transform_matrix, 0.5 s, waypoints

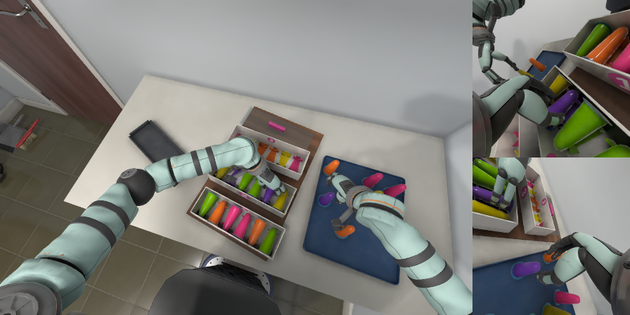R 489 -224 117, 6 -12 -99, 86 50 -1, 38, tips 13 14 104, 18 65 106, 3 64 105. L 459 -41 54, -1 -9 -100, 23 97 -9, 32, tips 12 -17 104, 17 -62 105, 3 -61 106. Base. Camera 237 -29 760, 39 17 -91, 31 -95 -5
right matrix: -0.499 0.865 0.058 0.489 0.857 0.502 -0.119 -0.224 -0.132 -0.010 -0.991 0.117; gripper: 0.038; thumb: 0.013 0.014 0.104; index: 0.018 0.065 0.106; middle: 0.003 0.064 0.105
left matrix: -0.974 0.226 -0.013 0.459 0.226 0.970 -0.090 -0.041 -0.008 -0.090 -0.996 0.054; gripper: 0.032; thumb: 0.012 -0.017 0.104; index: 0.017 -0.062 0.105; middle: 0.003 -0.061 0.106
base: 0.000 0.000 0.000

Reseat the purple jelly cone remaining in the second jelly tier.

right matrix: -0.499 0.865 0.055 0.489 0.857 0.502 -0.114 -0.224 -0.127 -0.010 -0.992 0.117
left matrix: -0.974 0.226 -0.011 0.459 0.226 0.970 -0.089 -0.041 -0.010 -0.089 -0.996 0.046; gripper: 0.030; thumb: 0.013 -0.020 0.104; index: 0.017 -0.060 0.105; middle: 0.003 -0.058 0.106
base: 0.000 -0.001 0.000
